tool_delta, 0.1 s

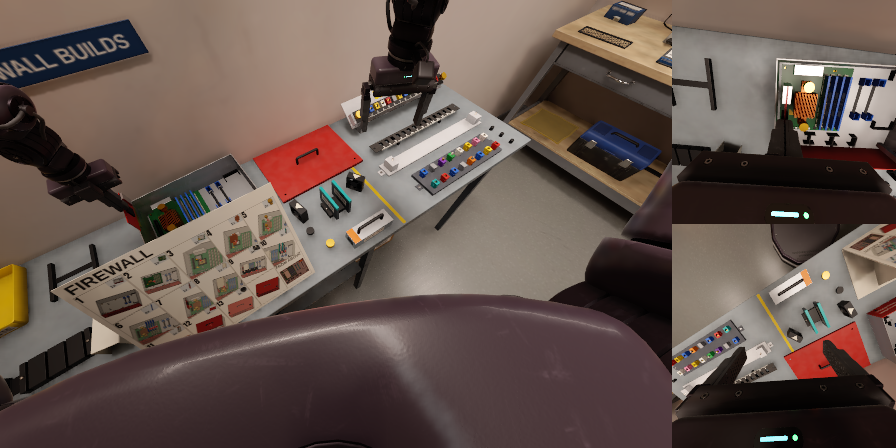R 121 330 440, 0 100 0, -99 0 -17, 110. L -563 504 336, 0 100 0, 81 0 59, 1. Base. Camera 669, 0 87 49, 100 0 0

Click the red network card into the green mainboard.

R500501499500500500500 L501503534500500496499 B500500500
